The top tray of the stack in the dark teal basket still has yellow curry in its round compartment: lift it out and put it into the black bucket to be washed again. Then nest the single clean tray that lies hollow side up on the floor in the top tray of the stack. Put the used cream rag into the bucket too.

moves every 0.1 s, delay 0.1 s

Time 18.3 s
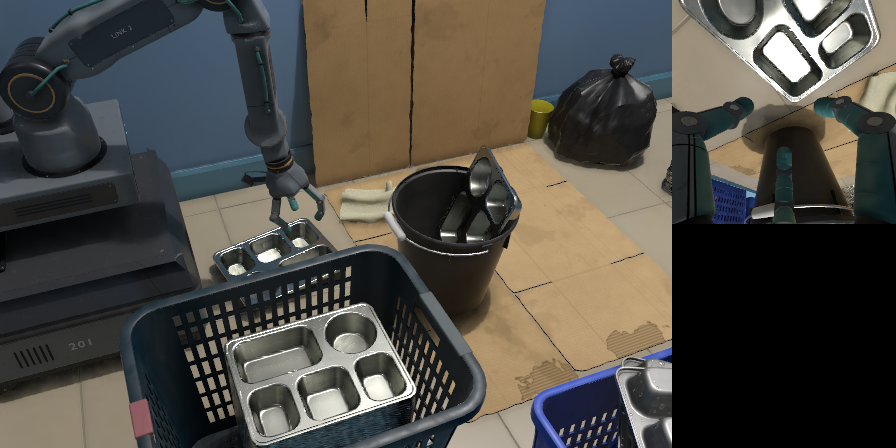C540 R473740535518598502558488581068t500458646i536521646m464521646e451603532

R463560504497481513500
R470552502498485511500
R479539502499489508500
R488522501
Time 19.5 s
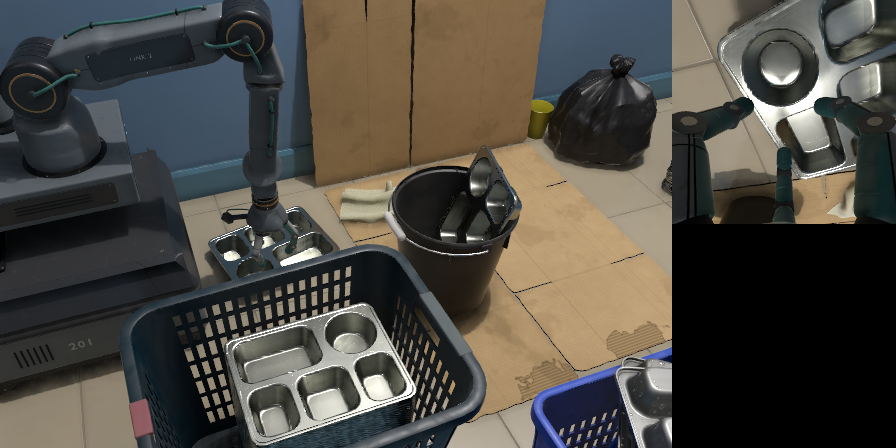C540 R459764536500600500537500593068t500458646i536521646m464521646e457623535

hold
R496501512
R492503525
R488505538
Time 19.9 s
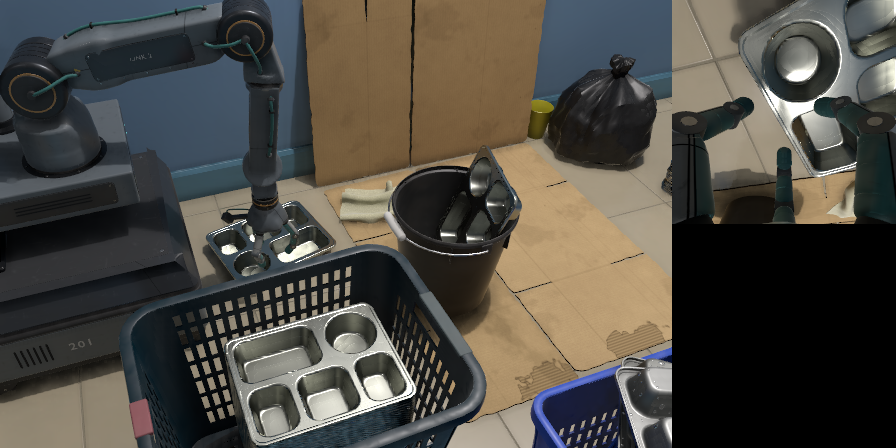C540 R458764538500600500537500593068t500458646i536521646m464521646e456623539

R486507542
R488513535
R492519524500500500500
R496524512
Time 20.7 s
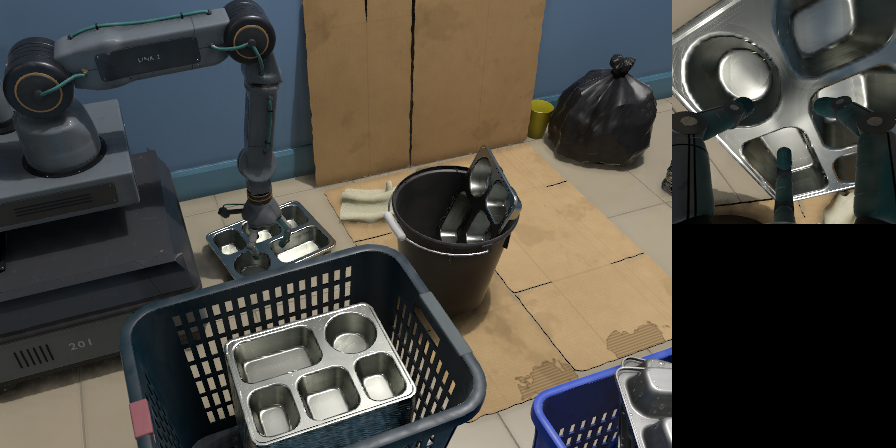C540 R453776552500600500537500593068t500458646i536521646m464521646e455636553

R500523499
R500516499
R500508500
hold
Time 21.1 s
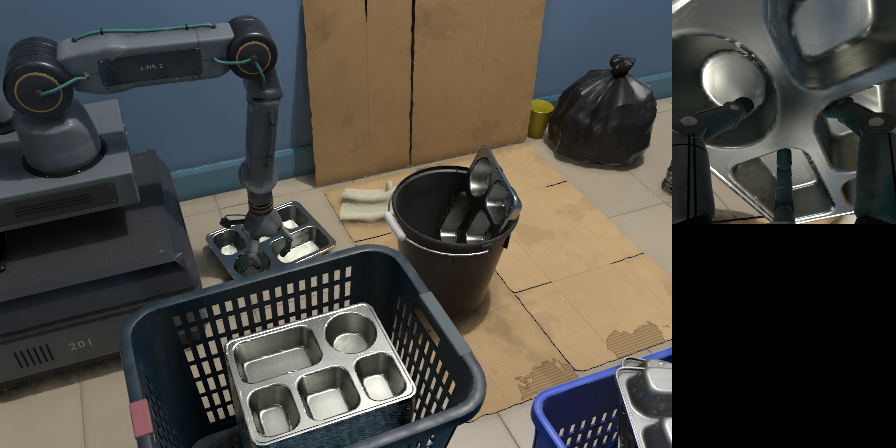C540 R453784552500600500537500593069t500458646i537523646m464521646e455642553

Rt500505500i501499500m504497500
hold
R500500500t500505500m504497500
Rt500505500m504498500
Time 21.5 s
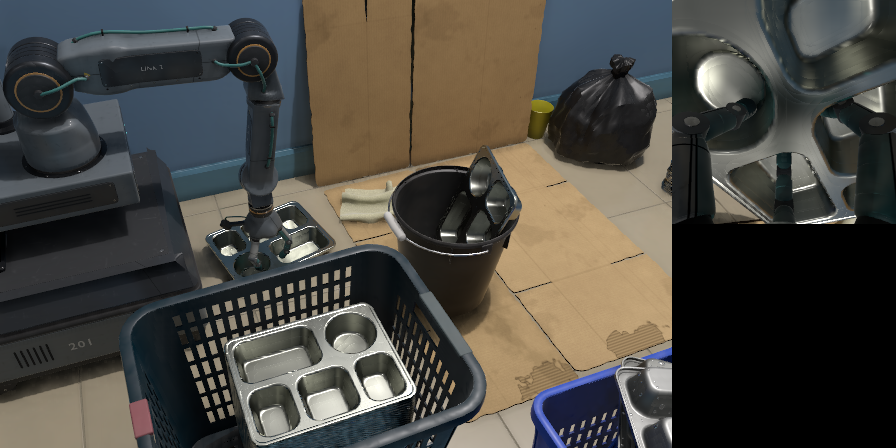C540 R453784552500600500537500593064t500462647i537523646m467519646e455642553

Rt500505500m504498500
Rt500505500m504498500
Rt500499500m504498500
Rt500499500m504498500
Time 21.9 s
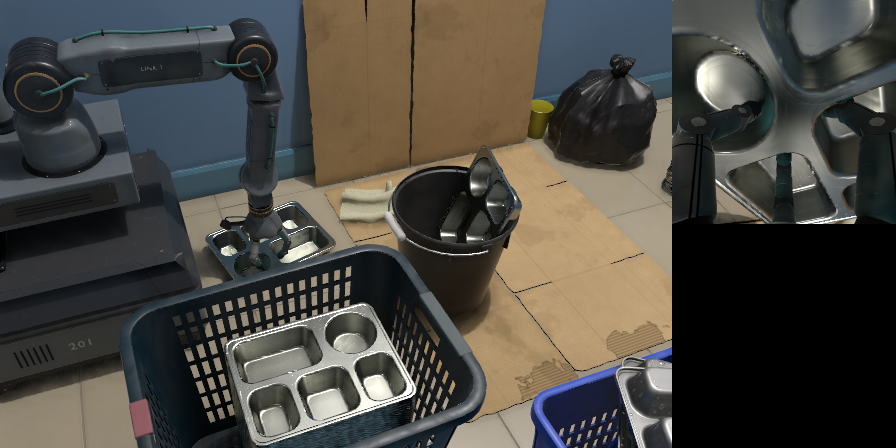C540 R453784552500600500537500593058t500466647i537523646m471517646e455643553

R500500500m504498500
Rm504498500
Rm504498500
Rm504498500
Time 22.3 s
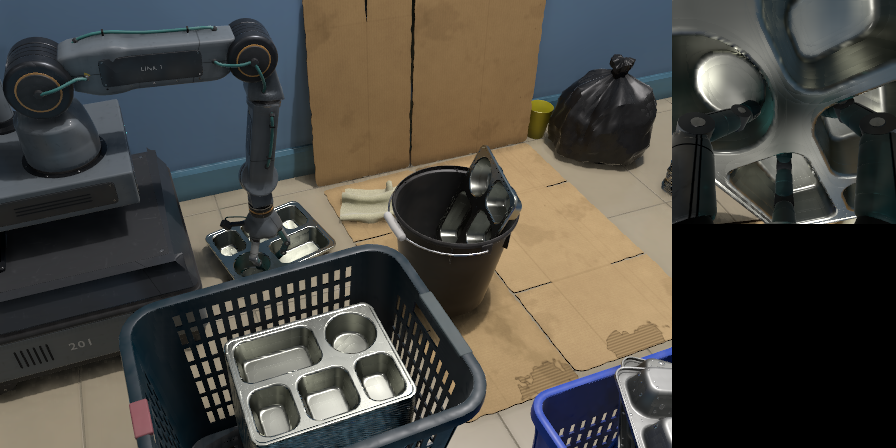C540 R453784552500600500537500593056t500465647i537523646m476514647e455643553

Rt500512497i487491498m513492495
Rt500523492i472483491m525485486
Rt500531486i462477482m534480476
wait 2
R500490499500502500500m531479478
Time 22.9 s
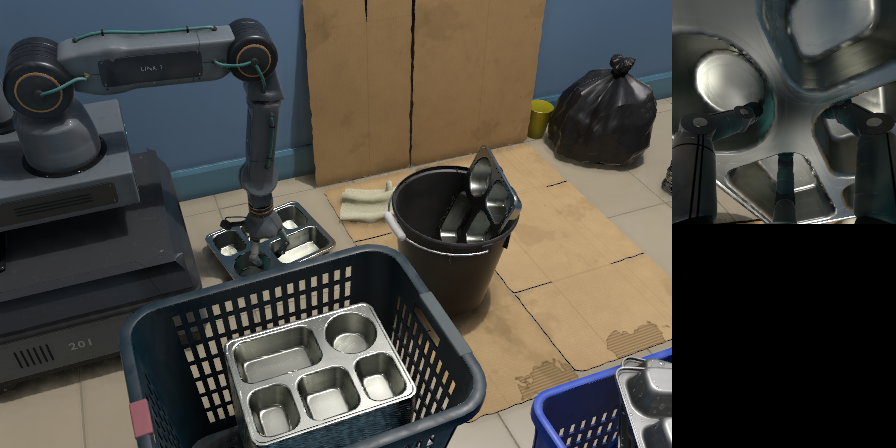C540 R453784552500600500537500593050t500468646i535522646m479515646e455643553

R502478497500504500500
R507460491500513500500
R511447484500522500500m528478479
R515435479500530500500
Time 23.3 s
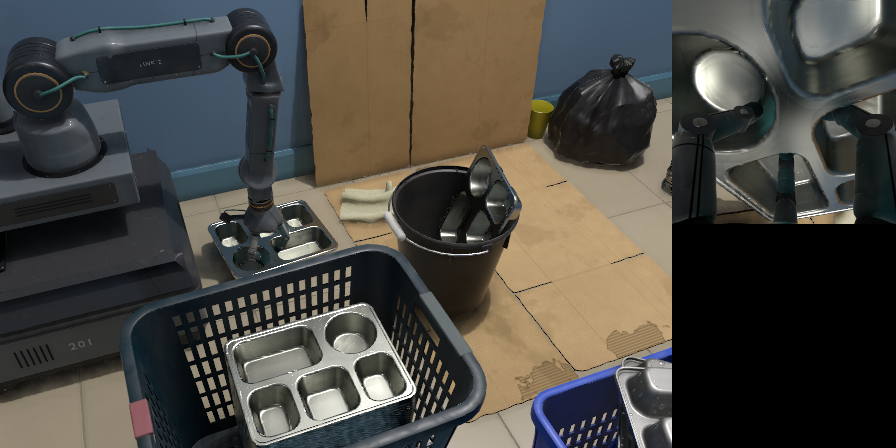C540 R455774550500600500548500588048t500468646i533523646m481515645e455632550

R517427476500534500500i467475483
R518424475500536500500
R518423474500537500500
R518424474500537501500
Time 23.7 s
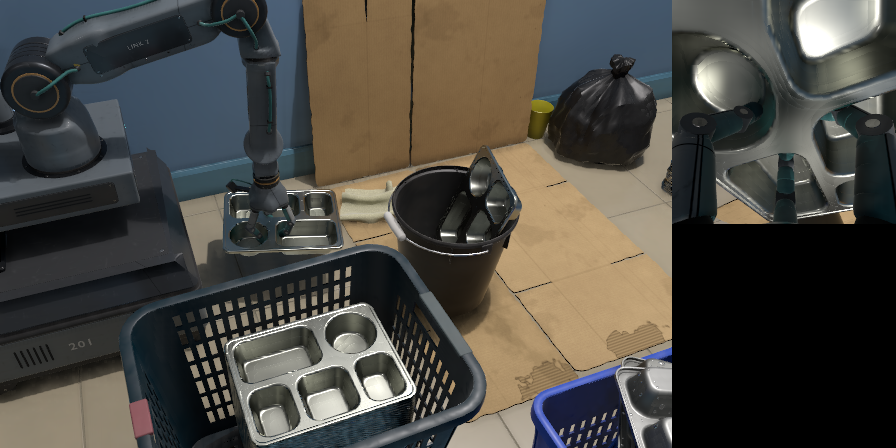C540 R461749542501600500579500561048t500468646i533523646m480514645e452608540

R518424474500537501500i467475482m528477479
R518424474500536500500
R518424473500536500500
R519424474500537500500
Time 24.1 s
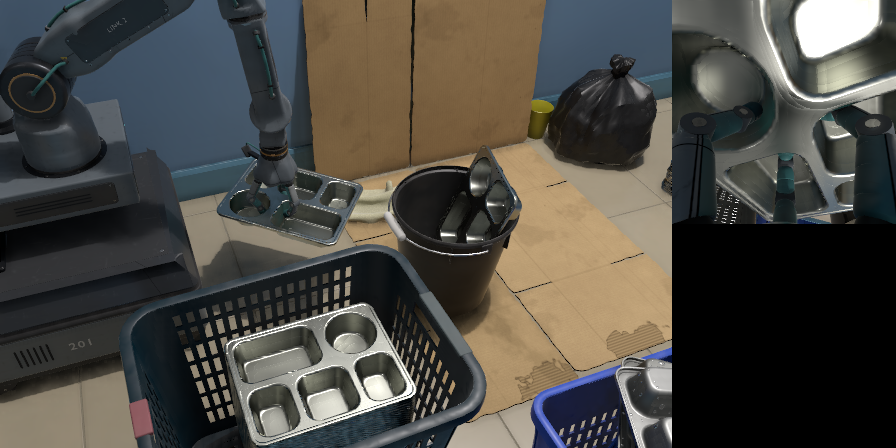C540 R467723533500600500598500522048t500467646i533522646m480514645e442586530

R519424474500537500500
R518426473500537500500i468474482m527477479
R518430470500536500500
R517438466500536500500
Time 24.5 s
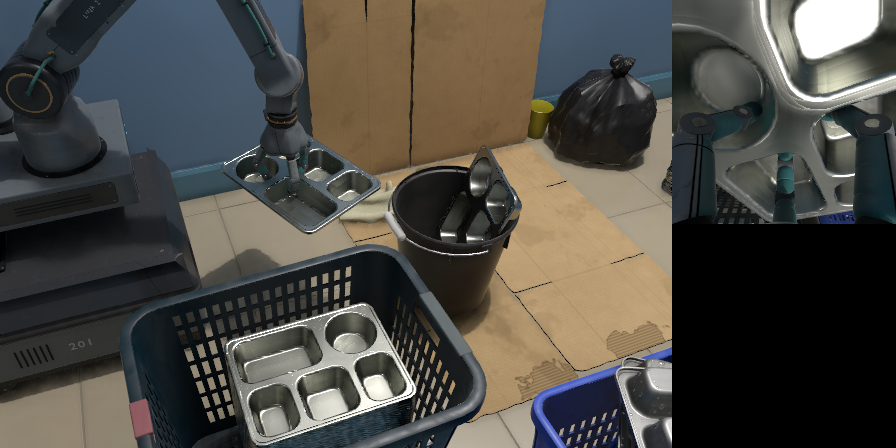C540 R474699524500600501598500479048t500467646i532522646m480513645e429571523

R517448460499537500500
R515462453499537500500
R515474446499537500500i469474482m526477480
R514486440500537500500
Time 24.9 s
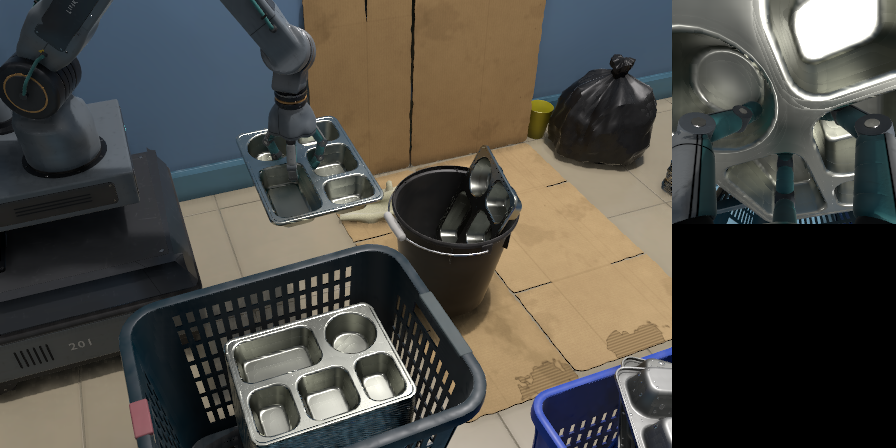C540 R479684509500600500579501439048t500467646i532522646m480513645e423566515

R513494435500536500500
R512499432499536500500
R512500430499536500500
R513501430499537499500
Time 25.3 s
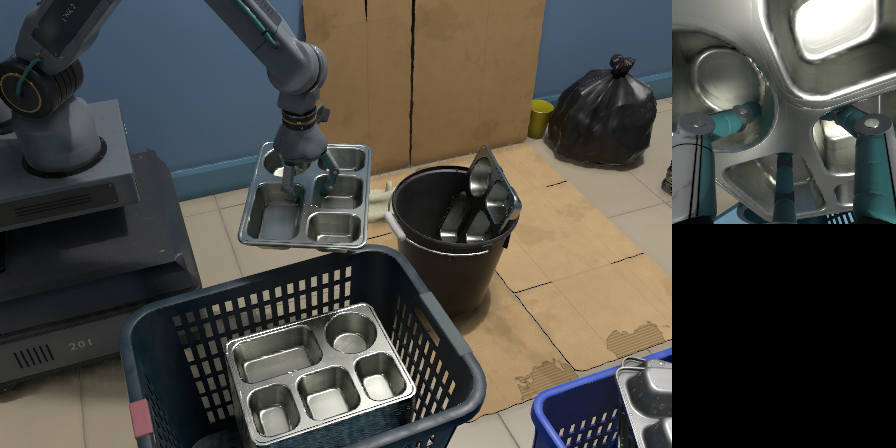C540 R484683486499600501547501412048t500466646i533522646m480513645e426571503

R513501430499537499500i470474483m526477481
R512501431499537500500
R512501431499536500500
R512501431499536500500
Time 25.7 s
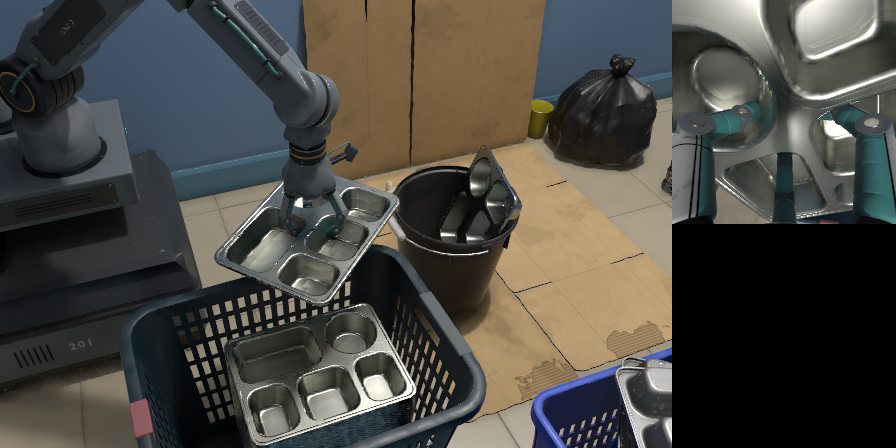C540 R489684463500600501505501400048t500466646i533521646m480513645e429579491

R512501431499536500500
R513503430499536500500i470474483m524477481
R512505431499535500500
R511508439499530499500
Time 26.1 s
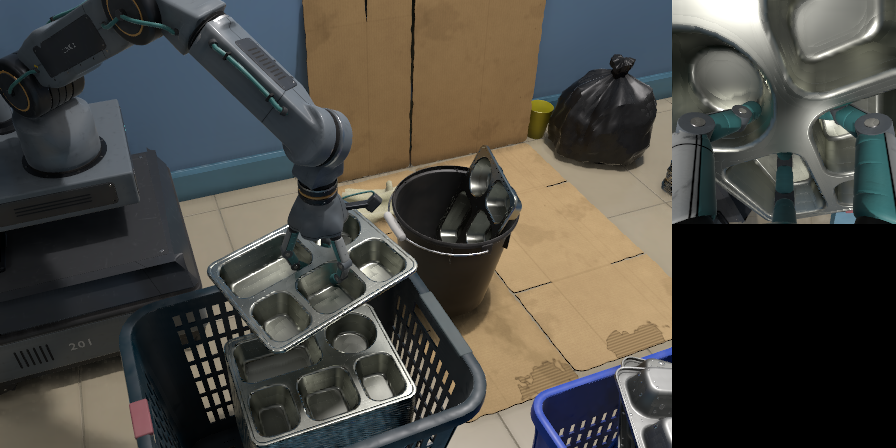C540 R493685439499600501463501407048t500466646i533521646m480512645e433592477

R508508450498524499500
R505505469498514499500
R503501485499507500500
hold
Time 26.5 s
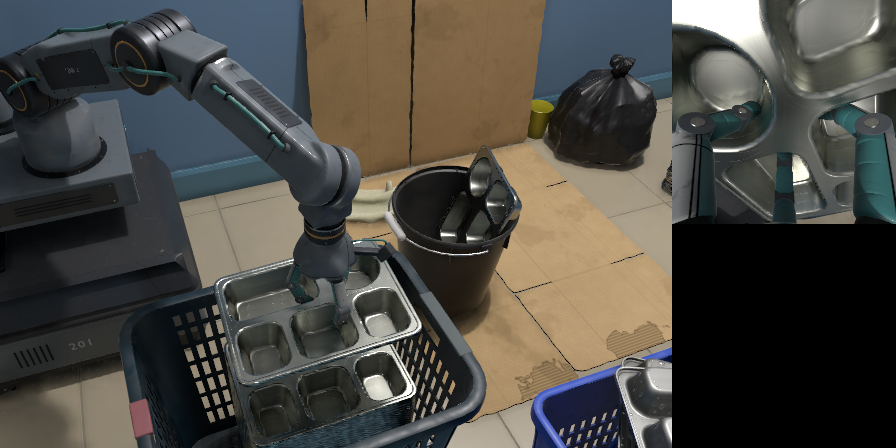C540 R496688426500600501444501417048t500466646i533521646m480512645e434604470

Ri471474483m523477482
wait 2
R499498500
R499500500
R500512500499499501500
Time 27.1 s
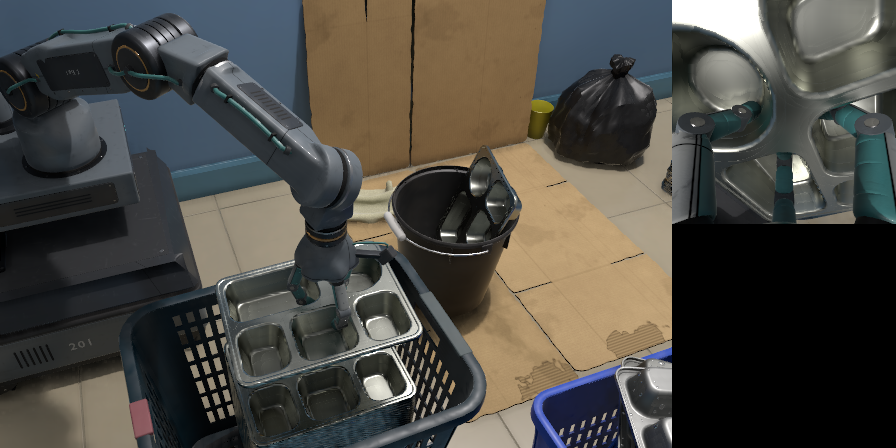C540 R496688425500600501443501418048t500466646i533521646m480512645e434604470

R500526499499498502500
R501544499499496504500i472474484m522477483
R500553498500496504500
R500557499500496503500
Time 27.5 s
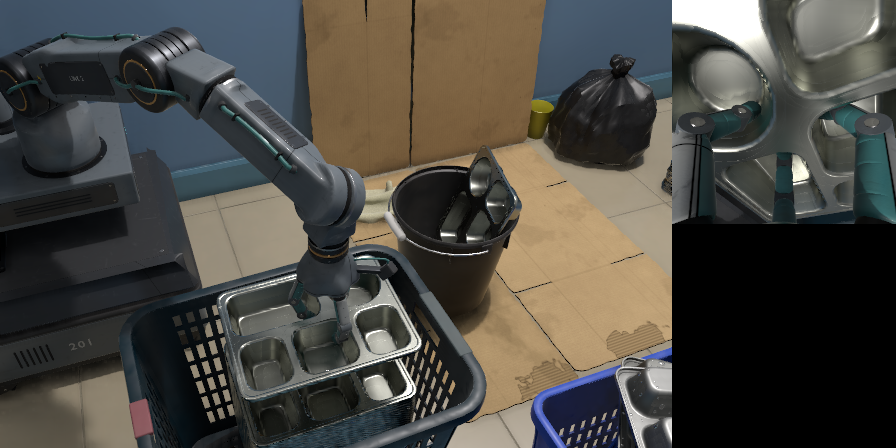C540 R496701425496600500446498416048t500466646i533521646m480512645e437613468

R500554499500497502500
R500546500
R500538500
R500529500
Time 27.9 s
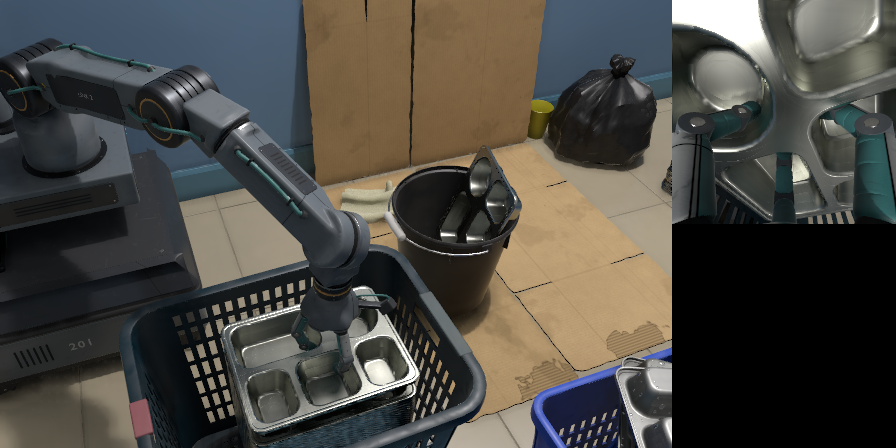C540 R496718425494600500448498414048t500466646i533520646m480512645e440625467

R500521500
R500512500i473474484m521477484
hold
hold
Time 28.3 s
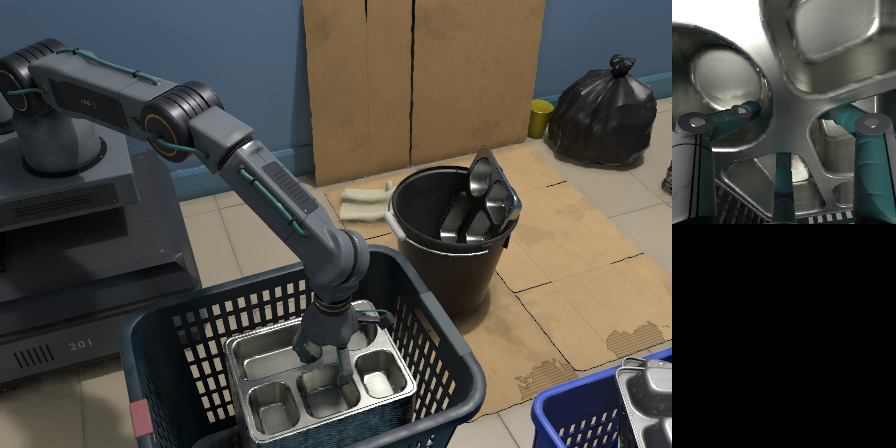C540 R496724425495600500448497414048t500465646i533520646m480511645e441630466

hold
Rt500525491i477483490m518486490
Rt500509498i493493498m506494497
Rt500499500i501500500m499500500
Rt500497500i503501500m497501500
Rt500496500i504502500m496502500
R500498500t500493500i507503500m485509500
Ri508502501m487508501
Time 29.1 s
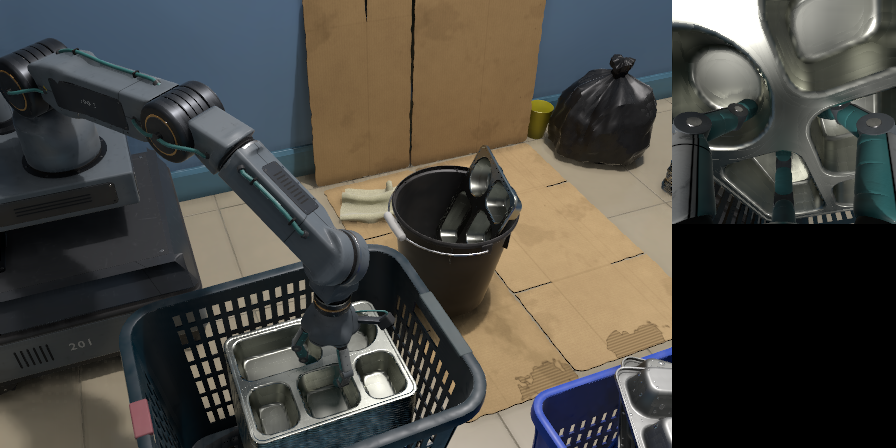C540 R496724425495600500448497414057t500461647i535522646m476513646e441630466

Rt500498500i508502501
R500491500t500503500i504499500m498501500
R500478500t500504500
R500459500500500499500i501497500
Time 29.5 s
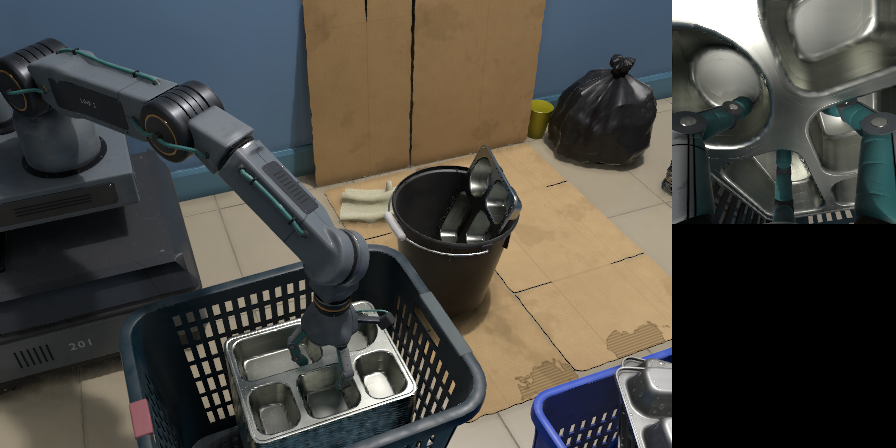C540 R496723424495600500448497414071t500458647i541525647m465520647e440628467

R499442501i500498500
R500429502500500497500i495498500
R500423506500499497500i493497500
R501426518500496496500
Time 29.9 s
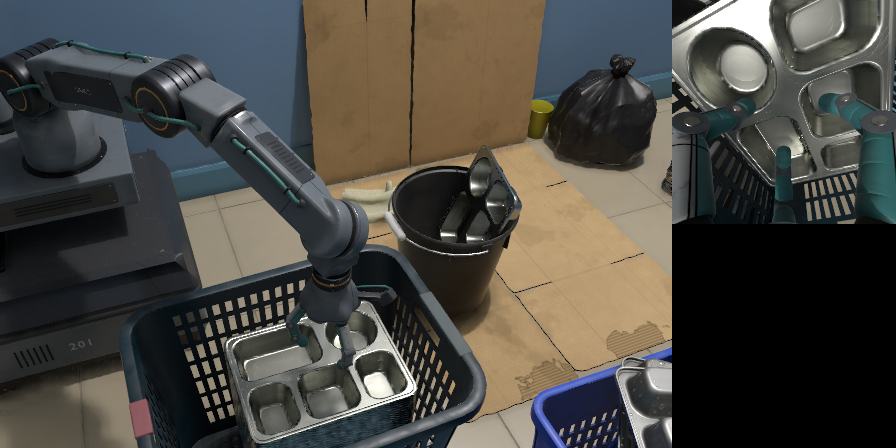C540 R496704425497600500448498414067t500460647i540522647m465520646e437612469

R503435536499491496500
R505451554498487495500
R507470568497484495500i499500500
R508485576497482495500
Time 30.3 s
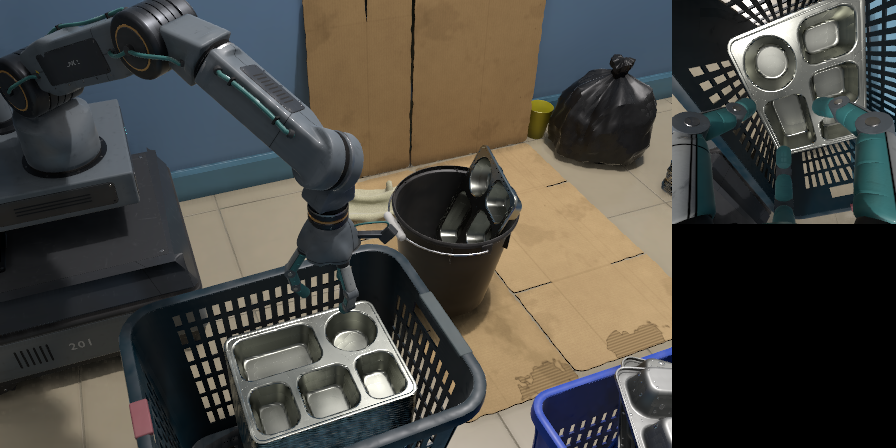C540 R497683437503600498458499409064t500460647i535520647m465520646e433591480

R509494579497481495500
R509497580498480495500
R509499580498480495500
R509502580498480495500
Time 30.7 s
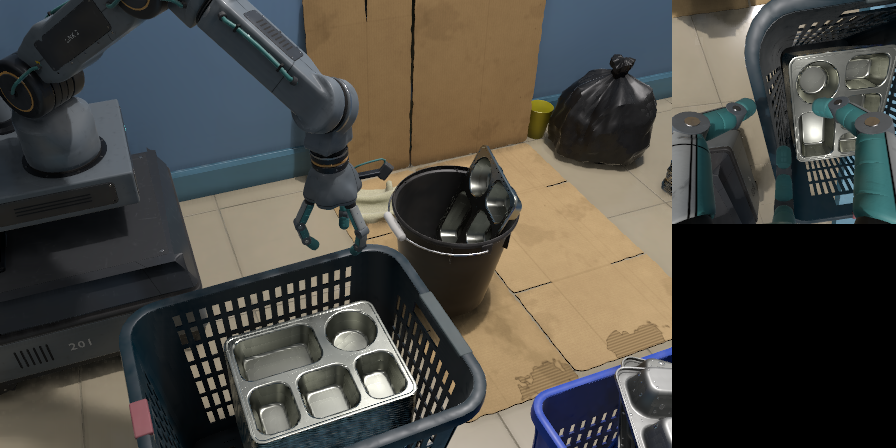C540 R501681464509599496479498402064t500460647i535520647m465520646e431579495

R509505579498481495500
R509509579498481494500
R509514578499481494500
R508519577499481494500
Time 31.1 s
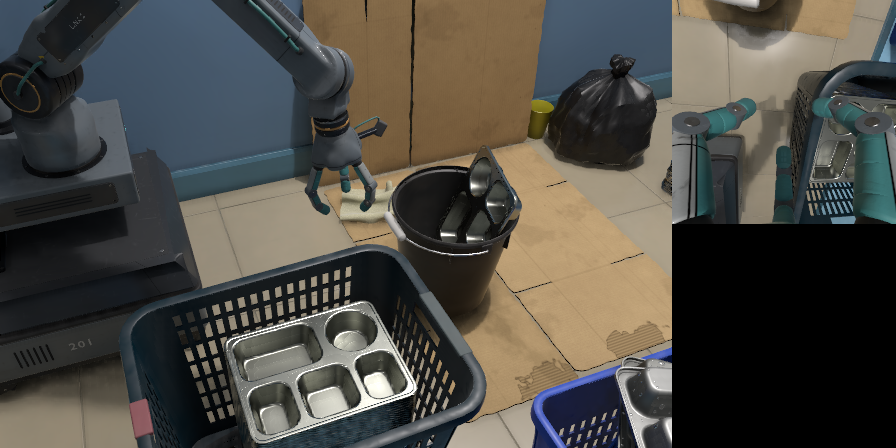C540 R504683491517599496502495400064t500460647i535520647m465520646e431575509

R508524575499481494500
R508529573499482494500
R508534571500483494500
R507539569500483494500
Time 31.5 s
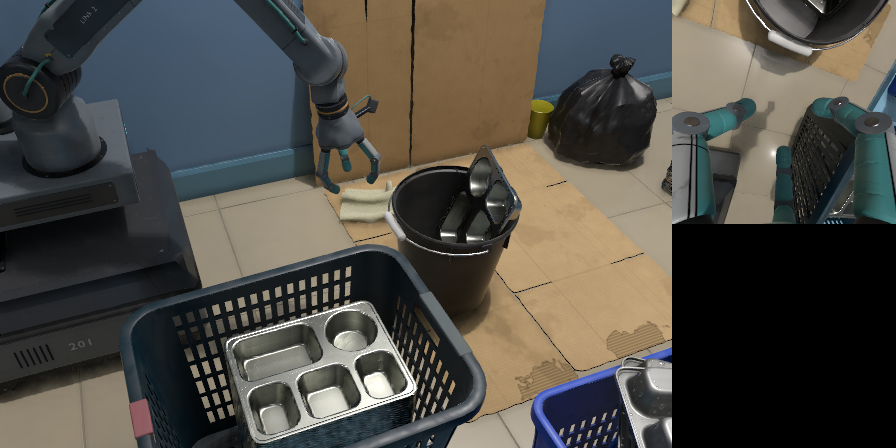C540 R507692516524597498523493403064t500460647i535520647m465520646e435578521

R507543566500484494500
R507547564500484494500
R507549562500485494500
R507550562500485494500
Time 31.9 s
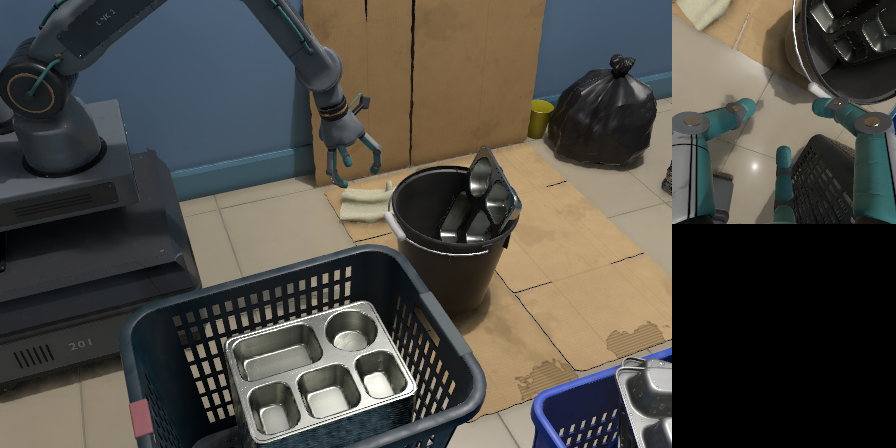C540 R509707539530595503540490409064t500460647i535520647m465520646e442587534

R507550562500485494500
R507550562500485494500
R507550561501485493500
R507550561501485493500
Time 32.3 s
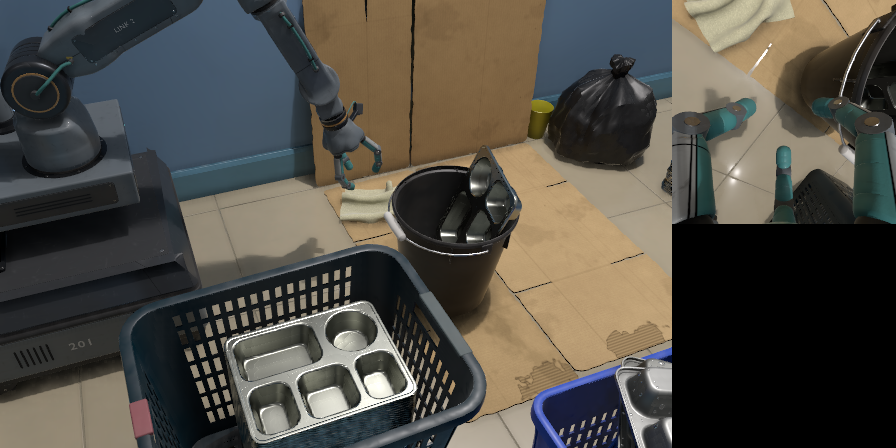C540 R511724560535593508555487418064t500460647i535520647m465520646e448602546

R507550562500485493500
R507550562500485494500
R507550563500485494500
R507550562500485493500
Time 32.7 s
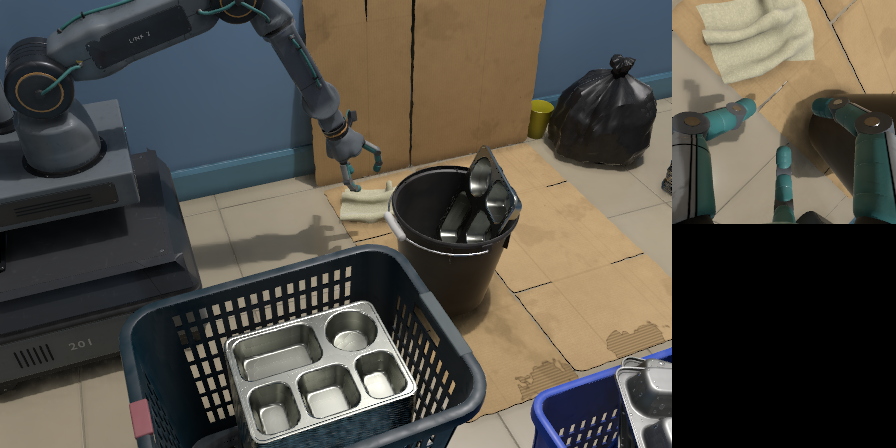C540 R514741581539591515568482429064t500460647i535520647m465520646e450620559

R507549562500485493500
R506545556500487493500
R505538548500489494500
R504527534500492496500
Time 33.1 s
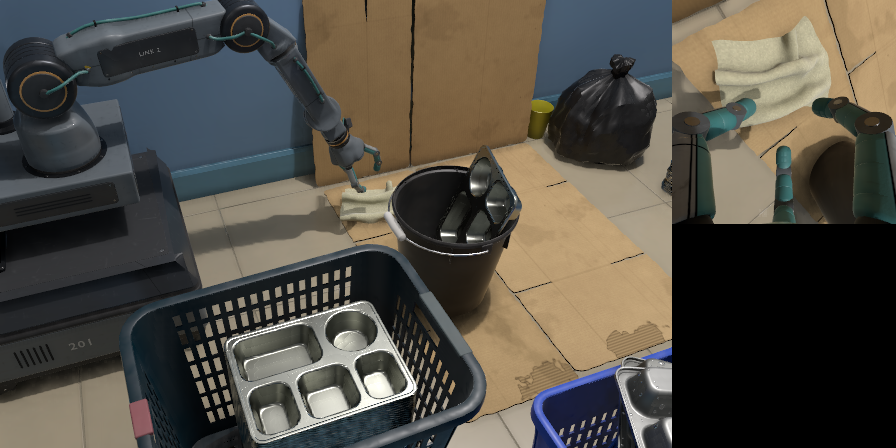C540 R516757602542588521577477441064t500460647i535520647m465520646e448640568

R502514519
hold
R500500502501500499500
hold
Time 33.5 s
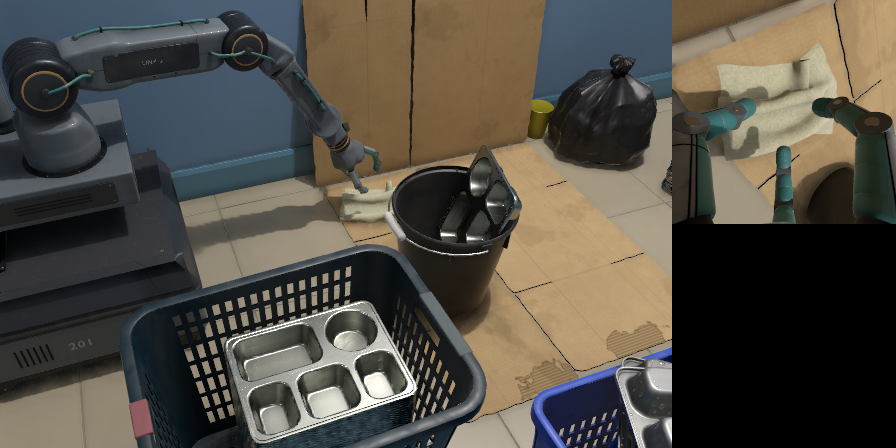C540 R517763608543587524580475445064t500460647i535520647m465520646e447646570

hold
hold
R505513502
R509527504
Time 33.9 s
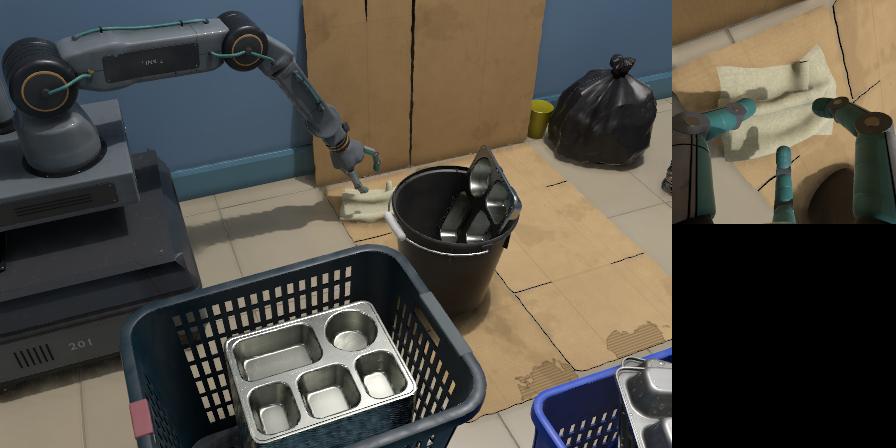C540 R517764609544587524580475445064t500460647i535520647m465520646e447647570

R509538505
R508537504
R506534503
R504529502t500505500i496498500m504498500
